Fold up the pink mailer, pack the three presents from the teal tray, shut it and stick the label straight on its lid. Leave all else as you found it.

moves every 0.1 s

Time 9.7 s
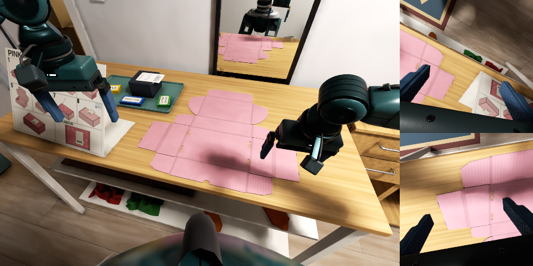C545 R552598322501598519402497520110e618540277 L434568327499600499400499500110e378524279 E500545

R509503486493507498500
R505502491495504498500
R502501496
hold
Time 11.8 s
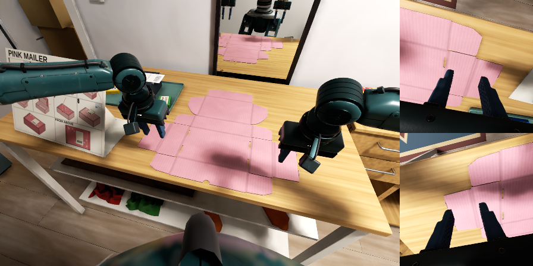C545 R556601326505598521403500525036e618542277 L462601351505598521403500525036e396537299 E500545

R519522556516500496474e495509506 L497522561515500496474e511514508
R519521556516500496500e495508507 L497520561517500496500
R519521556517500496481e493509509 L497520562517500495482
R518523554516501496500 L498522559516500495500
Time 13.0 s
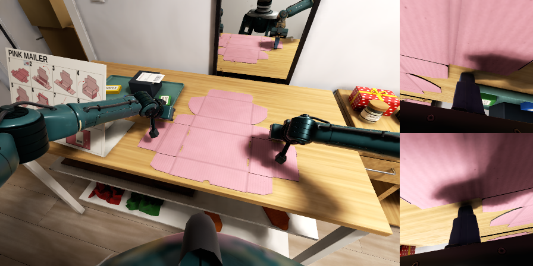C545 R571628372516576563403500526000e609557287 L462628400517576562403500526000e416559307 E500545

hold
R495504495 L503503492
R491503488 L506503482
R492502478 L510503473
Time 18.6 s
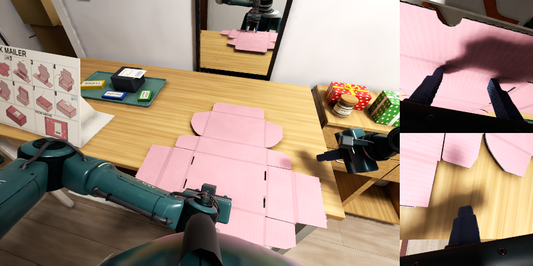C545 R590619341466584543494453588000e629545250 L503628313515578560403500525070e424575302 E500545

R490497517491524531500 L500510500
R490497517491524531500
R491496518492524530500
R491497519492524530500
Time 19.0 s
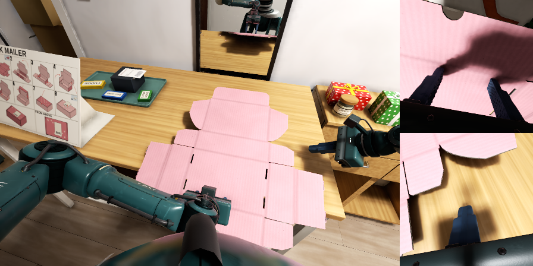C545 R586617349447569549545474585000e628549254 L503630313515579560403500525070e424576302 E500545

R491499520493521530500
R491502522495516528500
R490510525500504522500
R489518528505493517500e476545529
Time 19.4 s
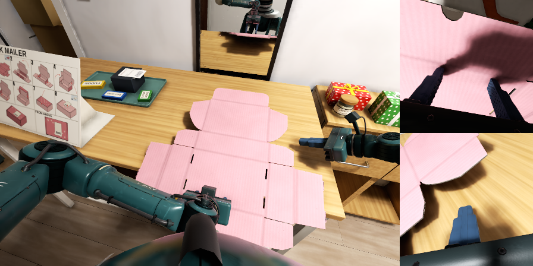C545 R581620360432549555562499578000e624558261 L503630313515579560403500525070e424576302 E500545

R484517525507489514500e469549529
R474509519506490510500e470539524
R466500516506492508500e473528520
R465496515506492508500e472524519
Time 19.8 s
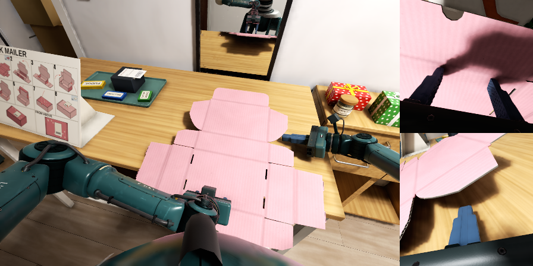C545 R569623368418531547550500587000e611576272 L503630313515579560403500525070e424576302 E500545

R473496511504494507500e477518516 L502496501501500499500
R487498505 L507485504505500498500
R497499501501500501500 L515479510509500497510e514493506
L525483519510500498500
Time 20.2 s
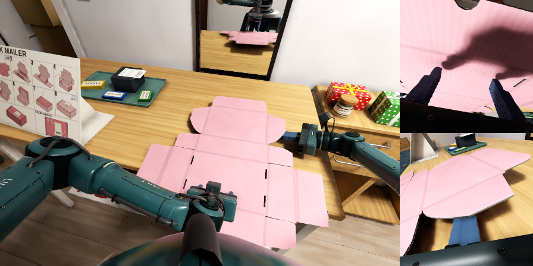C545 R564623370414526545546500589000e605580276 L508624316517572567403500525080e427574303 E500545

L529492523508500498508
L525502519505500498500
L518511513503500499500
L512517508
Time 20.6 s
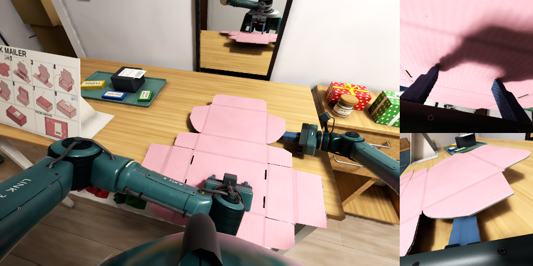C545 R564623370414526545546500589000e605580276 L518626324518567572403500524085e436575303 E500545

L507516504e508505498
L504513502
hold
hold
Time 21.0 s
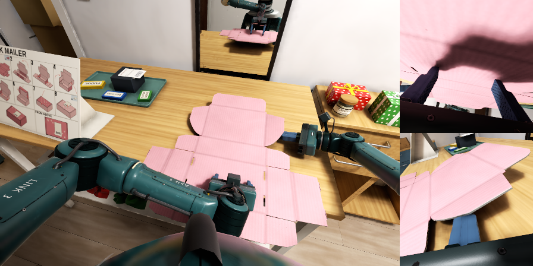C545 R564623370414526545546500589000e605580276 L519627325518565574403499525084e438576304 E500545

hold
hold
R491494502501499503500
R483488501503498506500e493509498
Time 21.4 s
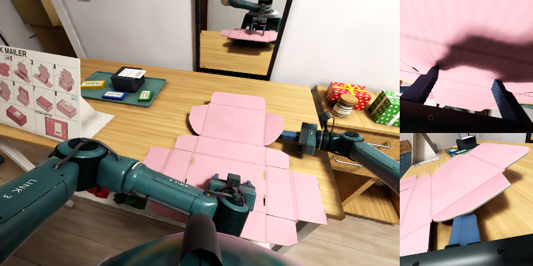C545 R562621370414523545546500589000e605580276 L519627325518565574403499525084e438576304 E500545

R479482496504498509500e494514492
R480479490504498510500e500513485
R481476482504497508500e506511479
R482475475502497505500e509510472
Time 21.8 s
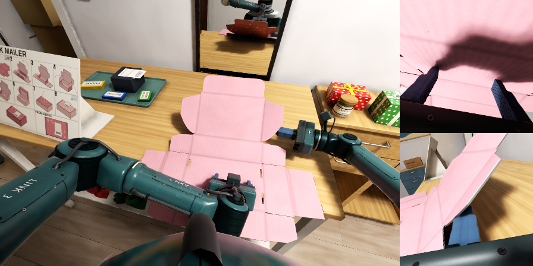C545 R555611365411510544544500590000e605586270 L519627325518565573403499525084e438576304 E500545

R482478465500496501500e515504467
R481483457498494497500
R481490452495490493500 L498512499497500499500
R481498452490486491500
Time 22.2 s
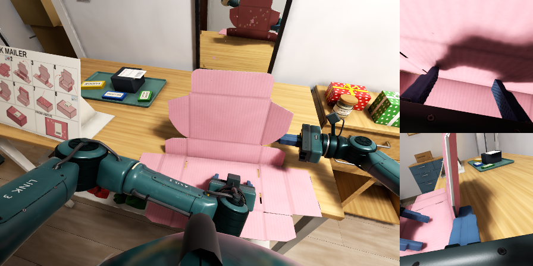C545 R549604347408517535535502594000e614583257 L519627325518565574403499525084e438576304 E500545

R482505458481485490500
R485512465473486487500
R488518470469488483500
R492518478472491482500 L497512498
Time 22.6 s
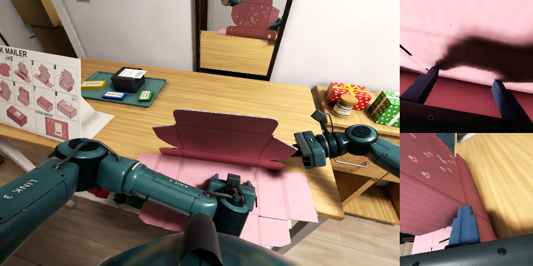C545 R544609333410544507522531592000e619573259 L520627325518564574403499525084e438576304 E500545

R499506498494498496500
R505494517518506510500
R510491526528510513500
R513493531528511510500
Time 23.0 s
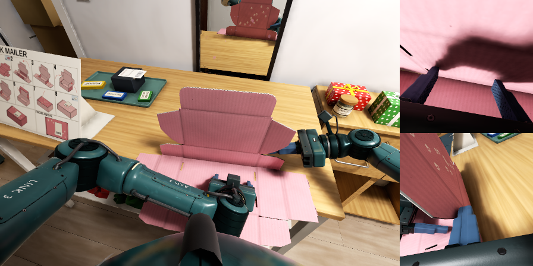C545 R547606340408531524528511595000e619575257 L519627325519565574403499525084e438576304 E500545

R517501538519512506500
R521508542509512503500
R524514537502509499500
R526518529500506495500
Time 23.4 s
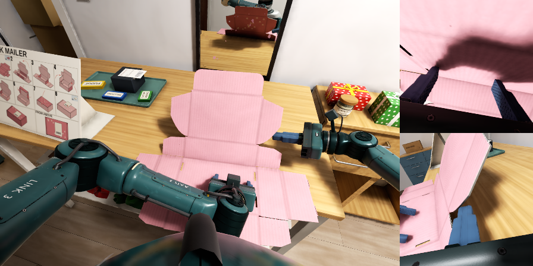C545 R556610356412525541542500591000e614582260 L519627325518565574403499525084e438576304 E500545

R530521516502502489500
R536522504506498484500e506489504
R541521493510493479500
R541520487513490476500
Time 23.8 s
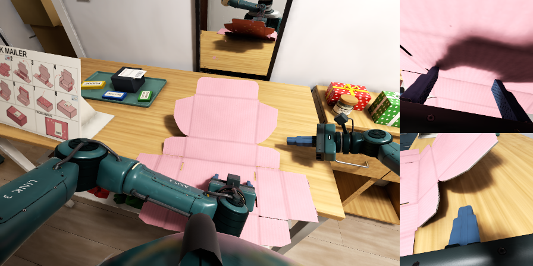C545 R572619357419543540533478592000e615578262 L519627325518565574403499525084e438576304 E500545

R526513491509493484500
R509505497
hold
R499501501
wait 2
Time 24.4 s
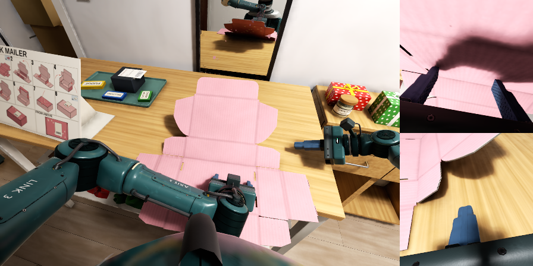C545 R576621355421548539527471592000e617576261 L519627325518565574403499525084e438576304 E500545

R499501502
R499502502
hold
hold
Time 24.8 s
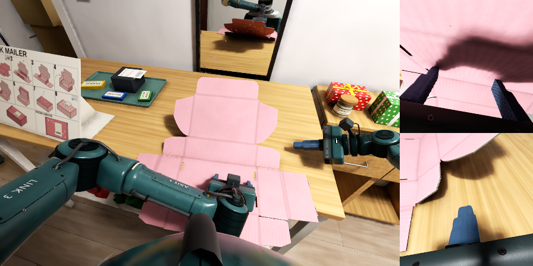C545 R576621355421548539527471592000e617577261 L519627325518565574403499525084e438576304 E500545

hold
R481508492505493492500 L496502499496499500500
R462515484510487484500 L493494500496498500500
R456512484510487485500 L484492503498495499500
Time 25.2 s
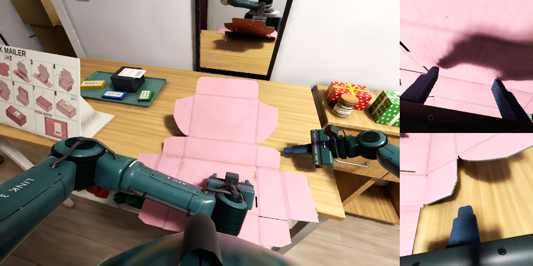C545 R565625350424556534510459591000e617576259 L517625325517567573403500523084e437575303 E500545

R460505486510489487500 L477497503499492499500e486498500
R469494484515486485500 L484508502500494500500
R479485482520482481500 L494515501
R485481483523478477500 L499512499
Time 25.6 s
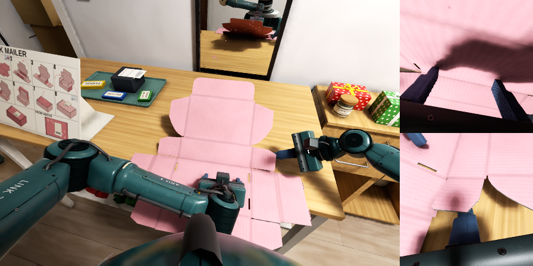C545 R553621344433567533477439576000e619573258 L512627326511566575401499516084e434576303 E500545

R484482486523476475500 L499510498
R478484490522474474500
R471487494520473472500
R465494502516475471500
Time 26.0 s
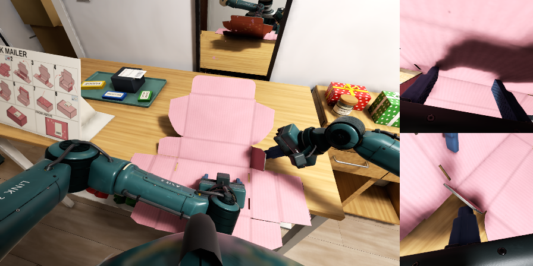C545 R543615340450580533428441536000e620570263 L512627326511565575401499516084e434576303 E500545

R462502510511478472500
R466512518506485478500
R474516521502491484510 L499510499497500499500
R493501515491493486509
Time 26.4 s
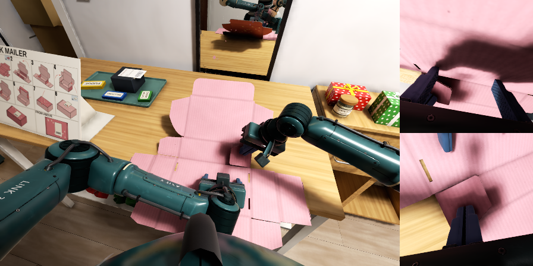C545 R530619346471591529407465515006e605575281 L512627326511565575401499516084e434576303 E500545

R509483509480494486521
R515473504474495487500
R514473500472496488523
R512476497473497489500e472472530
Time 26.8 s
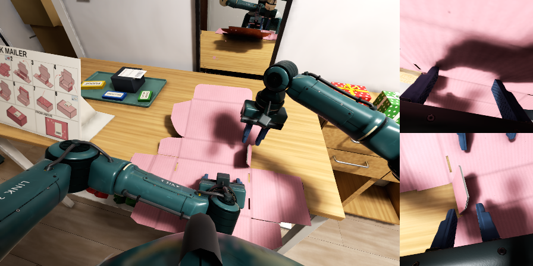C545 R536607347489599491402490516035e593566296 L512627326511565575401499516084e434576303 E500545

R512480494476498491513e479471523
R514489487481499495500e495479509
R514498482487499499500e508489498
R509501488494500501500e509496496
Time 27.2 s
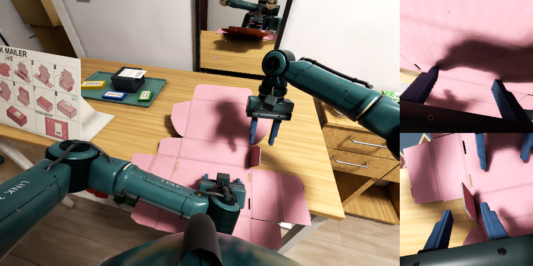C545 R541603341495594467401500515044e590557301 L512627326512565575401499516084e434576303 E500545

Re504499498
R500501500
hold
L499508499
L498501499
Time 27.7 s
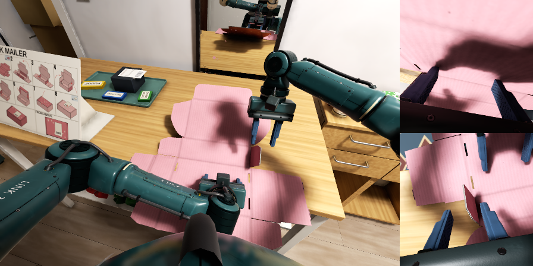C545 R541603341494594467401500516044e591557301 L512627326511565575401499516084e434576303 E500545

L495494501
L487492505
R499502499500500500490 L478495506499501499500e475489502
R496515494e502500499 L476500507
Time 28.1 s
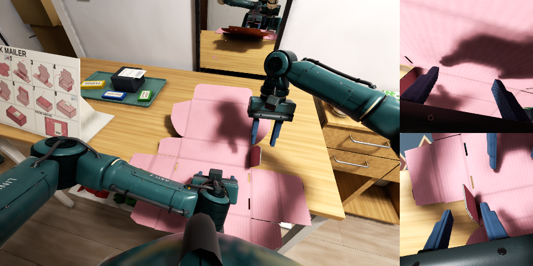C545 R541603341494594467401500516044e591557300 L506624327512567573401500516084e427573303 E500545

R493529490500501500479e503504497 L480503506500501500500
R493530489e501510497 L488510503
R493525491500501500486e499510498 L496514501
R493517495 L500511501
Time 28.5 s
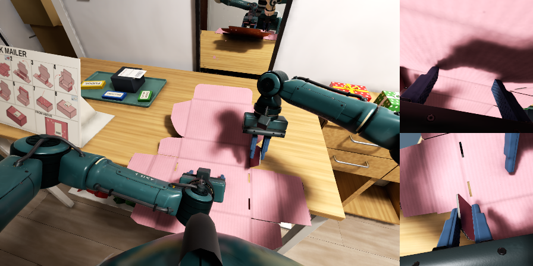C545 R538615336494594467401500517014e592560299 L500627329513566574402500517084e422573303 E500545

R494510499
R496504501 L499510498
hold
hold
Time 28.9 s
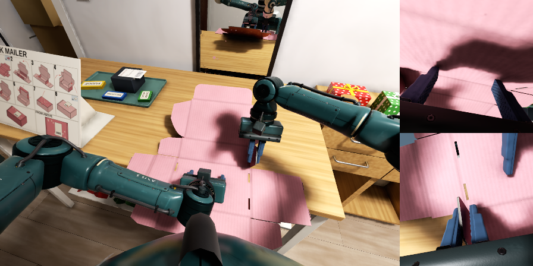C545 R537618336494594467401500517012e591561300 L501627330513565575402499517084e422573303 E500545

R500500501499500500496
hold
R500500501500500500500
hold
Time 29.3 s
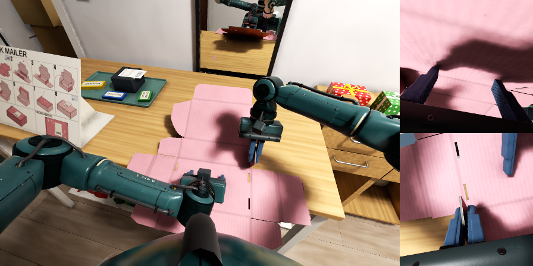C545 R537617336494594466401500517007e590561300 L500627329513565575402499517084e422573303 E500545

hold
R500501501500500500493
hold
hold
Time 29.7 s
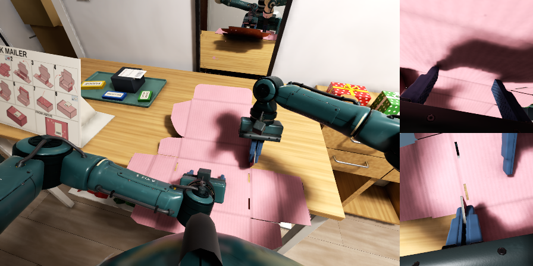C545 R537617336494594466402500517002e591561300 L500627330513565575402499517084e422573303 E500545

hold
R499503491
R497505482500500500504
R496508477501499500500
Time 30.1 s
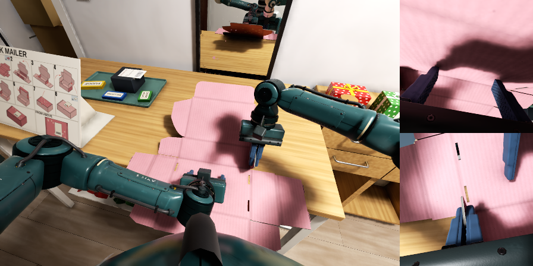C545 R536618332494595470402500519003e593562298 L500627329513565575402499517084e422573303 E500545

R496511478503499499500
R497515481509499498500
R498517486516498496500
R498518490520499496504
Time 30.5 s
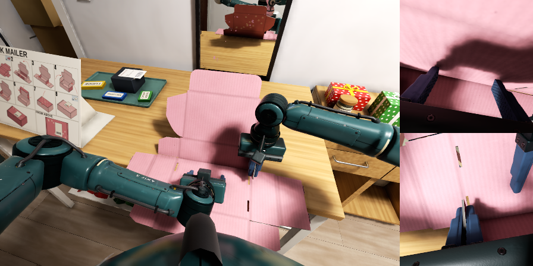C545 R535621327498600491402500518003e599563294 L500627330513565575402499517084e422573303 E500545

R499518493521499496500
R499519495517499496500
R499520497511500498500
R499522499505499499500
